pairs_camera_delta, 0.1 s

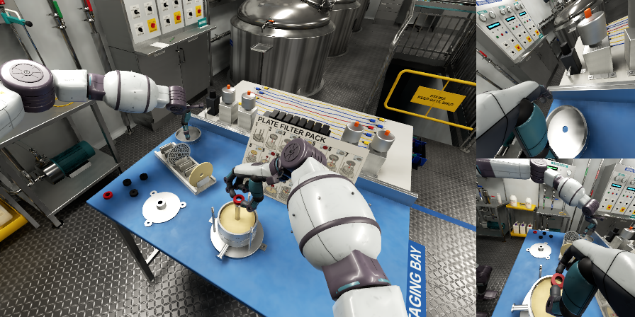R 0 130 721, -29 84 46, -65 -53 54, 15, tips 25 33 133, 26 82 135, 8 56 79. L -255 -157 1192, -2 73 69, 18 68 -71, 119, tips 22 29 142, 30 -145 144, 6 -146 144. Base. Camera 773, 2 -73 -68

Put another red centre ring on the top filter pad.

R: position x=-1 y=+6 z=+5 rotation rx=-0.3 ry=-0.2 rz=+0.2 grip=-15 thumb thumb_x=+0 thumb_y=+1 thumb_z=-1 index index_x=+0 index_y=-4 index_z=-2 middle middle_x=+0 middle_y=+0 middle_z=+0 | L: position x=+0 y=+0 z=+1 thumb thumb_x=+0 thumb_y=+0 thumb_z=+0 index index_x=+0 index_y=-1 index_z=+0 middle middle_x=+0 middle_y=+0 middle_z=+0 | base forward=+0 left=+0 turn_left=+0.0
